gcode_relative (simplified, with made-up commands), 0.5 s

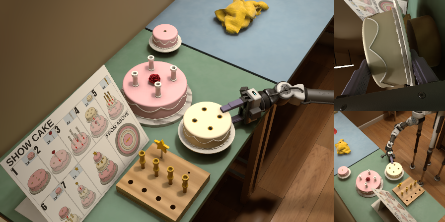R 596 298 84, 12 99 0, -1 0 -100, 62. Base. Camera -121 974 1199, 56 -36 -75, -55 -84 -1

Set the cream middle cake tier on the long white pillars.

G91 G1 X14.4 Y2.2 Z63.7 A0.0 B0.0 C0.0 S58.0
